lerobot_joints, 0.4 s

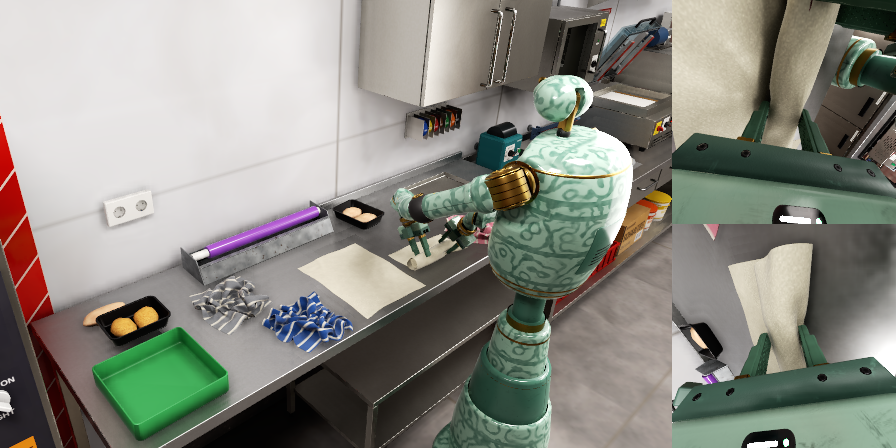R joints 29 18 -75 104 31 -102 17, 379 -36 35, 55 0 -83, -83 0 -55, 40. L joints 59 6 -82 46 126 -118 -10, 394 82 35, -55 -1 -83, -83 -1 55, 41. Torso joints 550. Base. Camera -657 1504 1105, 64 -60 -48, -67 -74 3
{"right_j1.pos": 29.0, "right_j2.pos": 18.2, "right_j3.pos": -75.0, "right_j4.pos": 103.9, "right_j5.pos": 31.0, "right_j6.pos": -102.2, "right_j7.pos": 17.5, "right_grip.pos": 36, "left_j1.pos": 58.5, "left_j2.pos": 5.8, "left_j3.pos": -82.2, "left_j4.pos": 45.7, "left_j5.pos": 125.6, "left_j6.pos": -118.3, "left_j7.pos": -10.0, "left_grip.pos": 37, "t1.pos": 549.6, "forward.pos": 0.0, "left.pos": 0.0, "turn_left.pos": 0.0}

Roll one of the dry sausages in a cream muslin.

{"right_j1.pos": 29.1, "right_j2.pos": 18.3, "right_j3.pos": -74.9, "right_j4.pos": 103.6, "right_j5.pos": 31.3, "right_j6.pos": -101.7, "right_j7.pos": 17.2, "right_grip.pos": 34, "left_j1.pos": 58.5, "left_j2.pos": 6.1, "left_j3.pos": -82.3, "left_j4.pos": 46.5, "left_j5.pos": 126.1, "left_j6.pos": -118.7, "left_j7.pos": -9.8, "left_grip.pos": 52, "t1.pos": 549.6, "forward.pos": 0.1, "left.pos": 0.1, "turn_left.pos": 0.0}
